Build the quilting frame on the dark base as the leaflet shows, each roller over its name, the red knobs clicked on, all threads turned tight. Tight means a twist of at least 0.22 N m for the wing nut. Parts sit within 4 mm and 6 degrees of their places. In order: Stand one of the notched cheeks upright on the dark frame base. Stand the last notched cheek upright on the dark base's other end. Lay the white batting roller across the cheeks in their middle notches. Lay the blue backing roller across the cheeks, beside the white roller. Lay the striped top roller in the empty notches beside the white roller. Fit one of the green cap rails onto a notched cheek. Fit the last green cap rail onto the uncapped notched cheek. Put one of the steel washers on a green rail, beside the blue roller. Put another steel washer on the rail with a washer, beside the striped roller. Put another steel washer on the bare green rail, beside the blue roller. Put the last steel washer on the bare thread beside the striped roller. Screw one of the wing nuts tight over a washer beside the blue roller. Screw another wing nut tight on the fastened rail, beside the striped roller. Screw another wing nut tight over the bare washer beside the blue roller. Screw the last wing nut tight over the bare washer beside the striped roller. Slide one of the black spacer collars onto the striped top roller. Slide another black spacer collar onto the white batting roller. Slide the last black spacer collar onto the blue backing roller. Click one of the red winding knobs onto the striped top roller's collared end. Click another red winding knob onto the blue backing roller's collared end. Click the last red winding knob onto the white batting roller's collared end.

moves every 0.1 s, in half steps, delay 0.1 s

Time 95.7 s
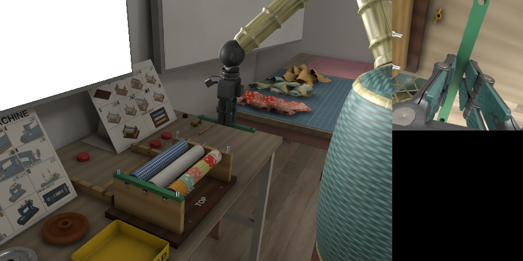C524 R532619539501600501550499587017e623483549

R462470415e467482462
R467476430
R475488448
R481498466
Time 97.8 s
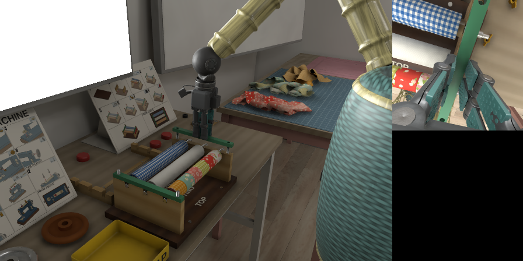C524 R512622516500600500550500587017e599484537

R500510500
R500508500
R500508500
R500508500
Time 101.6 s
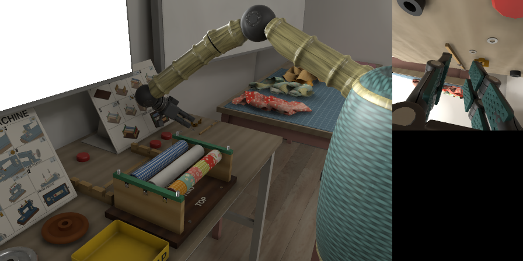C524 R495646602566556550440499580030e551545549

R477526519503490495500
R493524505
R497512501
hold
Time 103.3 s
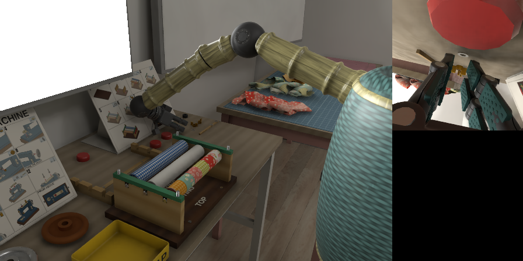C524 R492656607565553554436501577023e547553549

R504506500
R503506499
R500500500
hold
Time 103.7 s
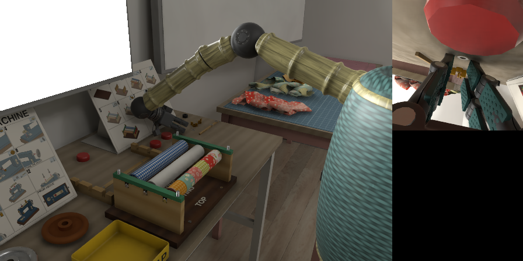C524 R493657607565553554436500577023e547553549

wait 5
R500504500500500500490
hold
hold
hold
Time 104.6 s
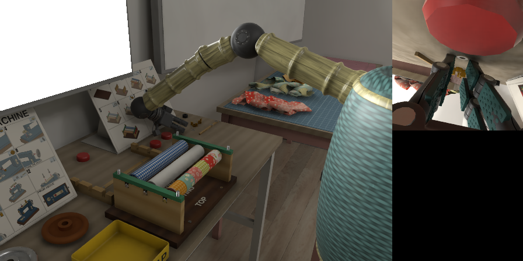C524 R493657607565553555436500577013e547553549

R501502498
hold
hold
R501484498
R501466498500496500509
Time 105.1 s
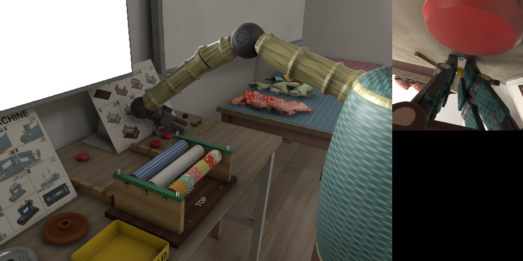C524 R493656607565553555436500577013e547552549

R499456497500482500500
R499460495500468500512
R498470496500458500500e527430493
R499486495500458500500
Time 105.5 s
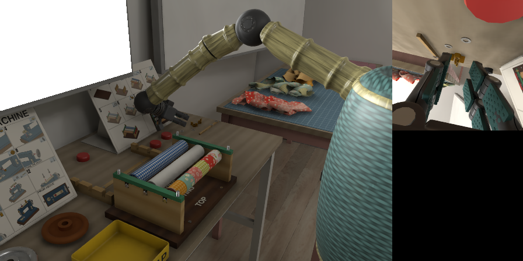C524 R492647607552553567421500561031e551538546

R498510496499472502500
R498526499
R498522499498498499500
R500508500
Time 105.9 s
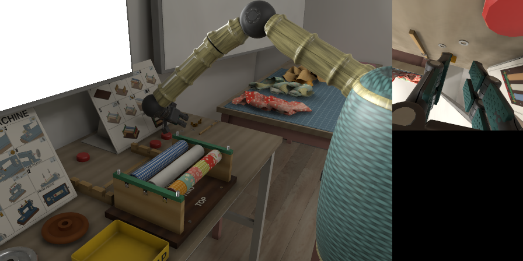C524 R492651606543553573414500550031e552535546

hold
hold
hold
R502504501
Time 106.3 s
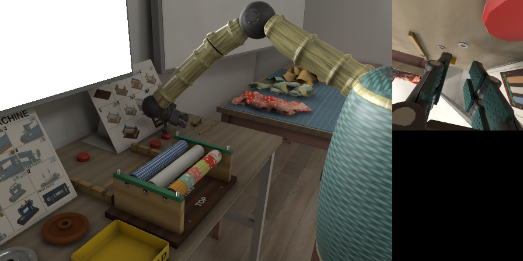C524 R492651606543553573413501550031e552536546

R503506502502500501492
R503508502
R503510502
R504508505
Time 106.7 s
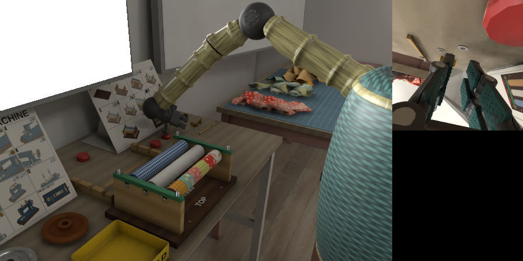C524 R493653607542553573413500550023e552537546

R504508505
R503508502
R503510502
R502508504
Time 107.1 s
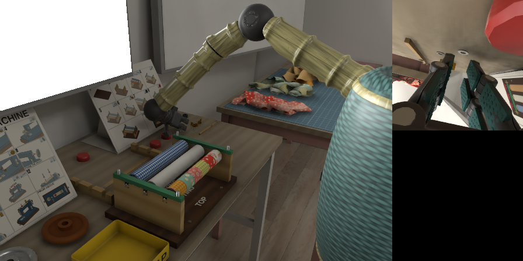C524 R494655608542553573413500550023e551538547

R502508504e504506509
R503508502
R503508502
R502506501
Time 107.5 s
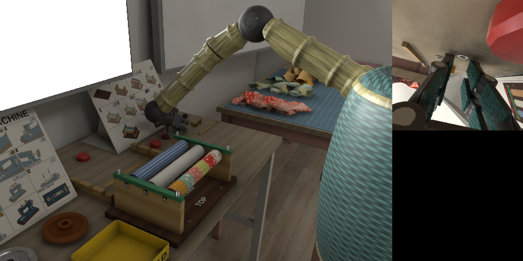C524 R494657609542553573413500550023e552539548

R500500500
hold
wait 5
R501502498500500500490
hold
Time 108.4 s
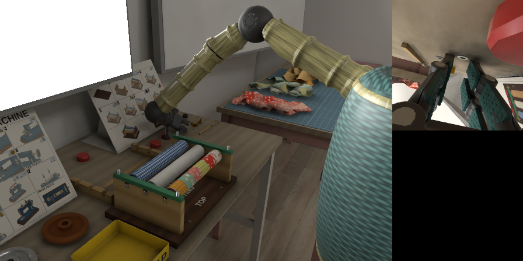C524 R494657609543553573413500550020e552539548

R500504500
hold
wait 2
R499486497
R501468491
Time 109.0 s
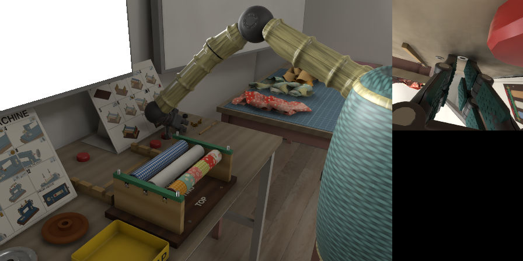C524 R494657608543553573413500550015e552539547

R500454468500498500500
R500452440500496500500e510450476
R499450418500496500500e507446467
R499446407500496500500e506442457
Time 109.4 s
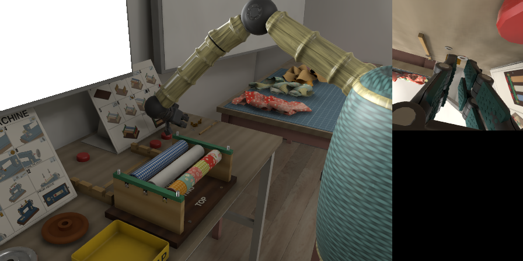C524 R494647599541553574412500548015e554528542

R499444402500496500500e507440453
R502442402500494500500e509442452
R501440403501494498500e512442451
R502440406499494497500e512446451
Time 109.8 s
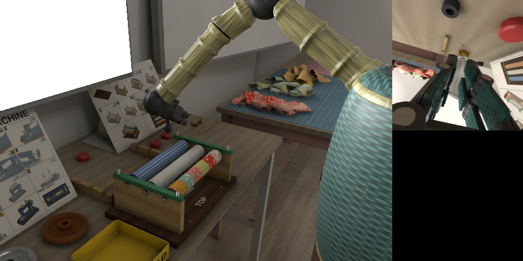C524 R495635578537553576410499544015e556515532

R501442403498492499500e513446450
R500448401500492500500e512452447
R497454399500494500500e506462446
R495460397500494500500e503468446
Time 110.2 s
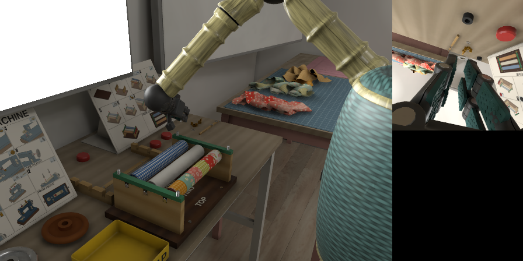C524 R495623556532553579407499538015e559504520

R494464406501494498500e502472453
R497470422499496497500
R497490450498498499500
R496508475
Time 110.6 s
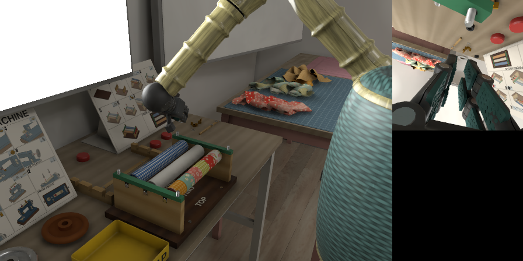C524 R494616538529553580406500534015e559499511

R497512489
hold
hold
hold
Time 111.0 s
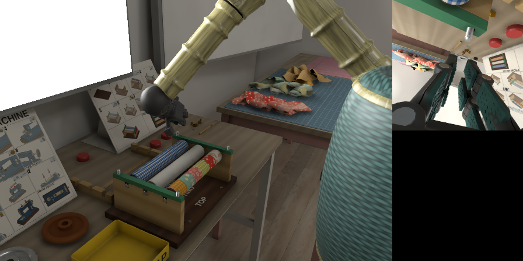C524 R493618536529553580406500534015e558500510

R496502484
R491504467
R489502459e488506481
R492502463e488506484
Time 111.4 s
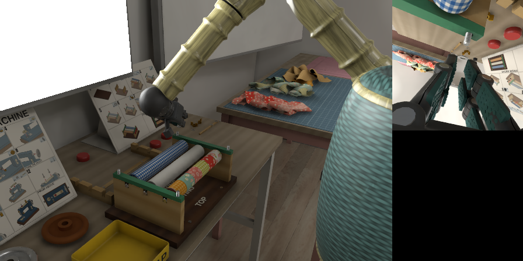C524 R492618531529553580406500534015e556501507

R497504482e493504492
R499502495e497502498
hold
hold
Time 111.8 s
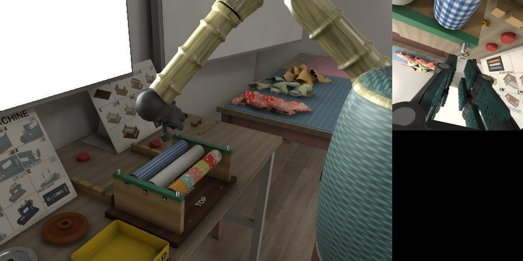C524 R491618527529553580406500534015e555501506

hold
R502504501
R502508501
R502510501
R502508501
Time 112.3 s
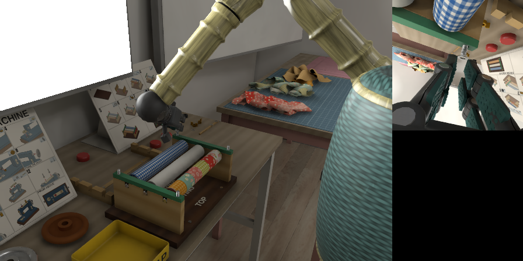C524 R492620528529553580406500534015e554502506

R502506501
R502506501
R500508500
R500510500
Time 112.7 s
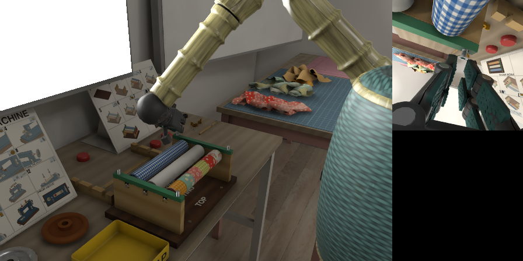C524 R492621528529553580406500534015e554503506

R500510500
R500508500
R500504500
hold
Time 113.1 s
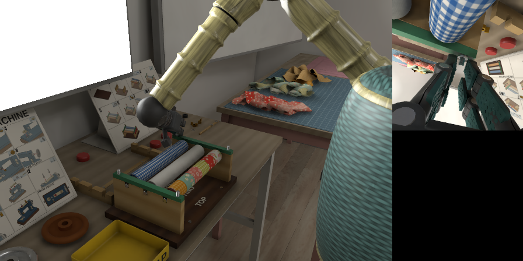C524 R492623528529553580406500534015e553504506

hold
R500500500500500500511
hold
hold
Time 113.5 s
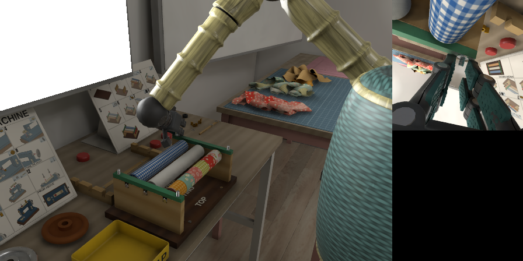C524 R492623528529553580406500534026e553504506

hold
R501496498
R502482501
R503468506e518484508
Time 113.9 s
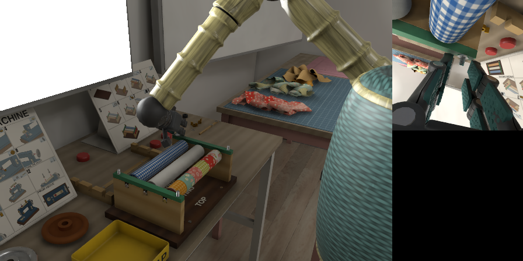C524 R492622528529553580406500534026e554503506

R510466531500504500500e524484523
R517476558500508500504e525488533
R519498583500508500500e518500545
R520520597500508500500e511514553
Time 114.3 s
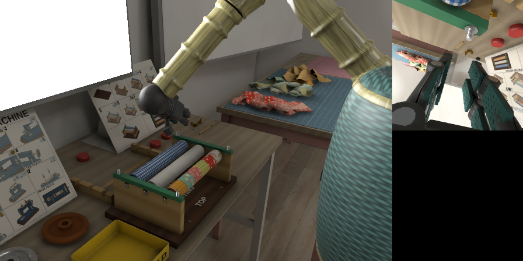C524 R495617540532553578408500538030e559501513

R517534602500508500500e504524556
R514538603500508500500e500530556
R512538602500508500500e498532555
R513542600502508501500e499536553
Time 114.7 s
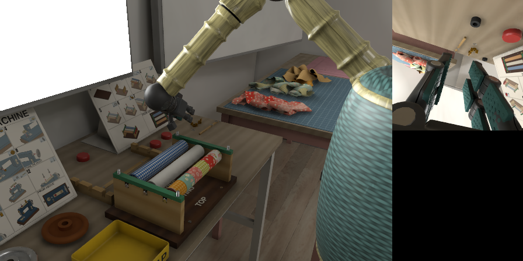C524 R498625563538553576410501544030e559507526

R513544600502508501500e499540553
R513544600500506500500e499542553
R511544599500504500500e501540549
R513542600e504540549
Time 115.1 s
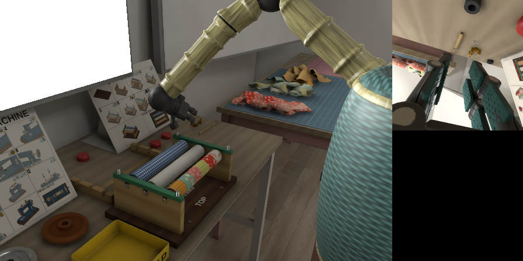C524 R501634582542553574413501549030e559514534

R514540599e508538549
R514538599502500501500e507538548
R512538586e505538542
R509536568500500500500
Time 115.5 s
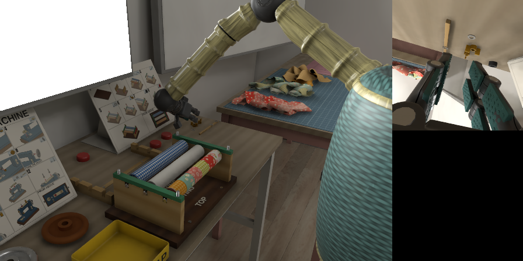C524 R504644606543553573413500550030e560525548

R506536538
R502530513
R499518497
hold
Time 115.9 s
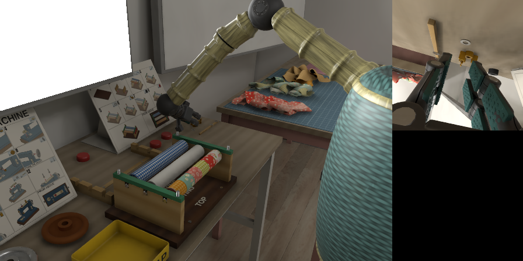C524 R505650611543553573413501550030e559530550

R500500500
R500500500
hold
R500504500
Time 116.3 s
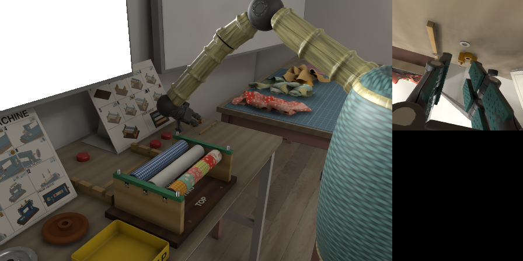C524 R505651611543553573413501550030e559530550

R502508501499500502492
R501510503
R501510503500500500494
R502510501
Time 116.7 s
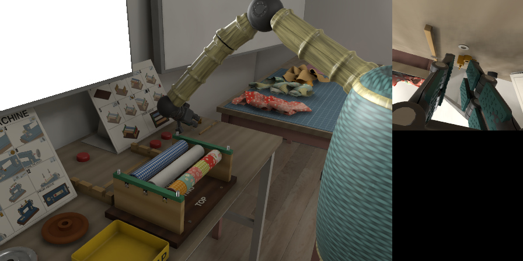C524 R506653612542553573413500550023e558531551

R503510502
R502508504
R502508504
R503508502
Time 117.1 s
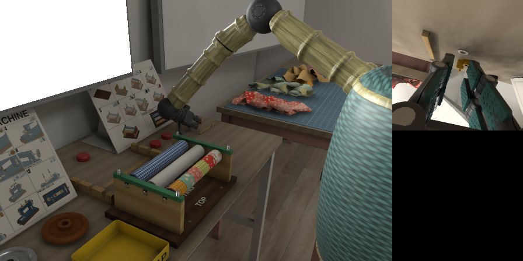C524 R506655613542553573413500550023e558533551

R503508502
R503506502e502508508
R502506501
R502506501
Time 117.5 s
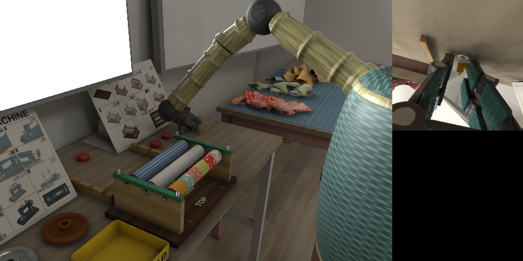C524 R507656613542553573413500550023e558534552

R500500500
hold
hold
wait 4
R500502500500500500490
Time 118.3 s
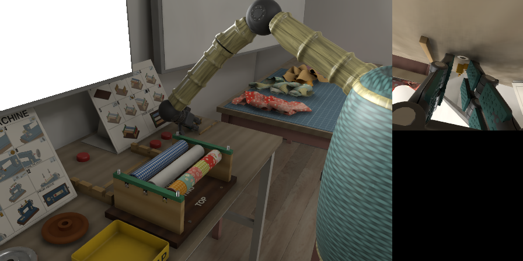C524 R507657613542553573413500550023e558534552

hold
hold
R500502500
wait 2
R502486497
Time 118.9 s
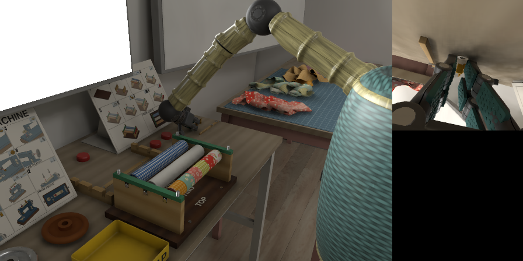C524 R507657613542553573413500550015e558534552

R503468490
R511458462
R517460431500498500500e512450475
R522460411e514444469
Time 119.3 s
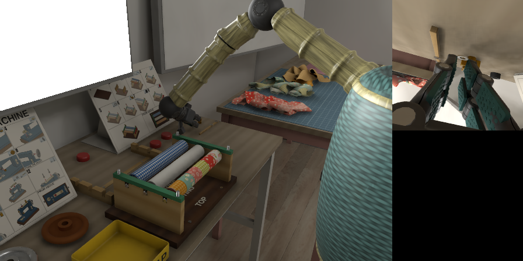C524 R508650607542553574413500549015e560525548

R529460399500498500500e512440460
R531460395500496500500e512438456
R530458393500496500500e514440452
R529458394500496500500e516444454
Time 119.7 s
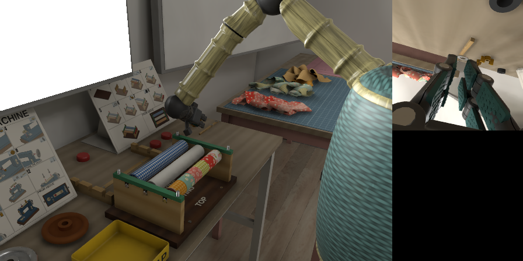C524 R514641586539553575411499546015e563512538

R530458397498494499500e517446452
R531458395498494499500e516448449
R530460393501494498500e516452449
R530464393501494498500e513456450
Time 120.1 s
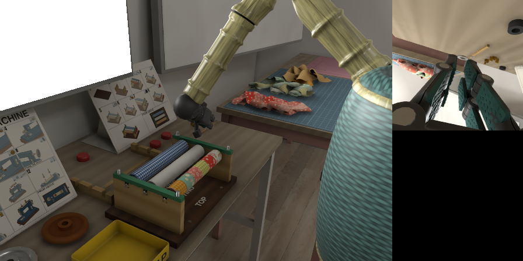C524 R521632563535553577409499541015e567500527

R529466392498494499500e512458447
R528466393498496499500e512460447
R529466392500496500500e513464445
R530464393500496500500e513466445
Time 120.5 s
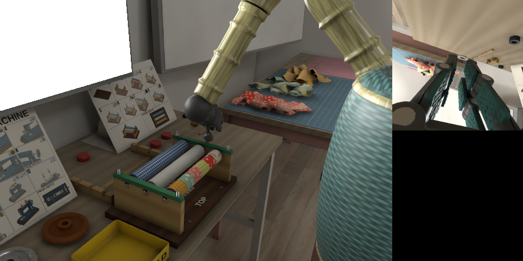C524 R527624539531553579407500537015e570491515

R529464394498498499500e515468446
R525466406498498499500e514474452
R520474422e509480461
R515492446e497494473
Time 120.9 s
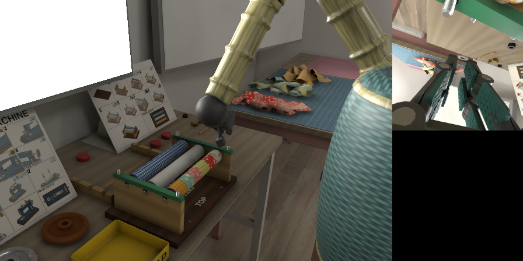C524 R533617518528553580406499534015e573485504

R507510472
R503512488
hold
hold
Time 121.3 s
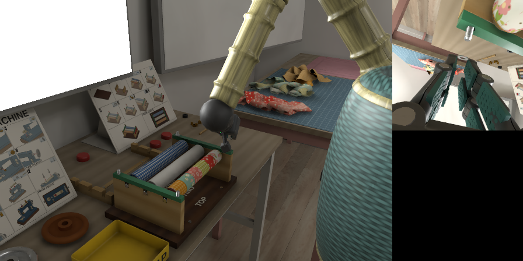C524 R535618512529553580406500534015e572485502

hold
R496502484
R491502467
R490502462
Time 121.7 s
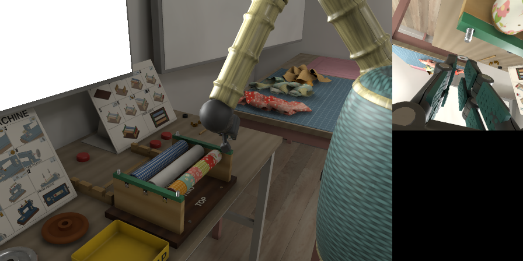C524 R534618510529554579406500534015e570486500

R490502466
R495502481e490506494
hold
hold
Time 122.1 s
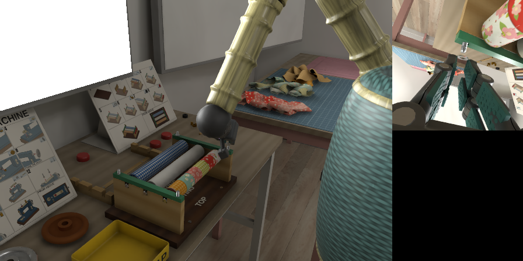C524 R532618504529553580406500534015e568486497

hold
hold
R500504500
R502508501
